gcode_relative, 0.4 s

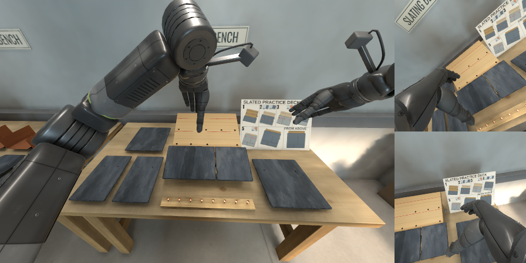R 531 -290 1137, 17 58 -80, 89 -44 -13, 96, tips 15 -12 123, 21 106 124, 4 106 125, -13 107 122, -28 104 102. L 491 13 1143, 0 0 -100, -100 0 0, 96, tips 15 12 123, 21 -106 124, 4 -106 125, -13 -107 122, -28 -104 102. Base. Head 3 28. Camera 139 2 1331, 83 5 -56, 5 -100 -1

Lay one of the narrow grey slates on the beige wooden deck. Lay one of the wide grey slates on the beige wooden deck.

T1 G91 G1 X17.2 Y19.3 Z-18.2 A23.4 B6.9 C-13.3 S96.0
